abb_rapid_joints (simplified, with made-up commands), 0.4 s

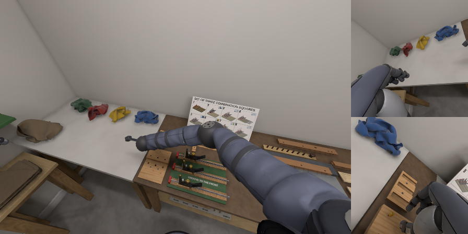R joints 69 1 -109 62 37 -75 112, 609 -6 75, 5 -3 -100, 87 -49 6, 9, tips 15 30 125, 15 64 126, 6 44 74, -10 40 66, -21 39 60. L joints 103 97 -68 133 91 -87 37, 372 371 478, 0 0 -100, -100 0 0, 96, tips 15 12 123, 21 -106 124, 4 -106 125, -13 -107 122, -28 -104 102. Torso joints 890. Base. Camera 131 -19 745, 71 -18 -68, -24 -97 0
T_ROB_R: MoveAbsJ [68.8,0.7,-108.6,61.8,37.0,-74.8,112.0], v10, fine, tool0;
T_ROB_R: g_MoveTo 9.4;
T_ROB_R: Set_thumb [14.7,29.6,124.5];
T_ROB_R: Set_index [15.4,64.3,125.6];
T_ROB_R: Set_middle [5.8,43.8,73.8];
T_ROB_R: Set_ring [-10.3,39.9,65.9];
T_ROB_R: Set_little [-21.1,39.0,59.7];
T_ROB_L: MoveAbsJ [102.9,96.7,-68.0,132.9,90.6,-86.7,36.8], v10, fine, tool0;
T_ROB_L: g_MoveTo 96.0;
T_ROB_L: Set_thumb [15.1,12.0,123.1];
T_ROB_L: Set_index [21.1,-105.7,124.2];
T_ROB_L: Set_middle [4.0,-106.2,125.3];
T_ROB_L: Set_ring [-12.5,-106.9,121.5];
T_ROB_L: Set_little [-28.1,-104.4,102.2];
Set_torso [890.1];
Set_base [0.0,0.0,0.0];

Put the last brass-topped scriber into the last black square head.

T_ROB_R: MoveAbsJ [66.7,-2.0,-107.3,55.5,35.4,-72.6,110.0], v80, fine, tool0;
T_ROB_R: g_MoveTo 9.8;
T_ROB_R: Set_thumb [14.8,29.4,124.6];
T_ROB_R: Set_index [14.8,63.6,125.6];
T_ROB_R: Set_middle [5.7,43.7,73.7];
T_ROB_R: Set_ring [-10.4,40.5,65.2];
T_ROB_R: Set_little [-21.5,39.1,59.1];
T_ROB_L: MoveAbsJ [102.9,96.8,-68.0,132.8,90.7,-86.6,36.7], v10, fine, tool0;
